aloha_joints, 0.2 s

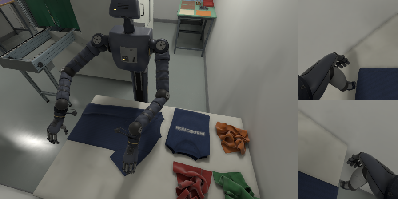R joints 49 44 -54 81 30 -52 45, 686 -317 912, 17 -2 -98, 98 -11 17, 60, tips 15 9 125, 21 84 126, 4 84 125, -13 85 121, -28 87 109. L joints 51 12 -36 58 16 -54 26, 758 156 911, 17 -1 -99, -98 2 -17, 60, tips 15 -9 125, 21 -84 126, 4 -84 125, -13 -85 122, -28 -87 109. Torso joints 753. Base. Camera 989 329 1767, -64 -14 -75, -20 98 -1
[0.884, 0.211, -0.629, 1.015, 0.277, -0.950, 0.453, 0.63, 0.015, -0.009, 0.125, 0.021, -0.084, 0.126, 0.004, -0.084, 0.125, -0.013, -0.085, 0.122, -0.028, -0.087, 0.109, 0.856, 0.773, -0.951, 1.407, 0.531, -0.909, 0.785, 0.63, 0.015, 0.009, 0.125, 0.021, 0.084, 0.126, 0.004, 0.084, 0.125, -0.013, 0.085, 0.121, -0.028, 0.087, 0.109, 0.753, 0.000, 0.000, 0.000]

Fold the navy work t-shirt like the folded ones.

[0.887, 0.211, -0.627, 1.019, 0.279, -0.957, 0.451, 0.63, 0.015, -0.009, 0.125, 0.021, -0.084, 0.126, 0.004, -0.084, 0.125, -0.012, -0.085, 0.122, -0.027, -0.087, 0.109, 0.859, 0.774, -0.951, 1.408, 0.535, -0.912, 0.783, 0.63, 0.015, 0.010, 0.125, 0.021, 0.084, 0.126, 0.004, 0.084, 0.125, -0.013, 0.084, 0.121, -0.028, 0.086, 0.109, 0.737, 0.000, 0.000, 0.000]
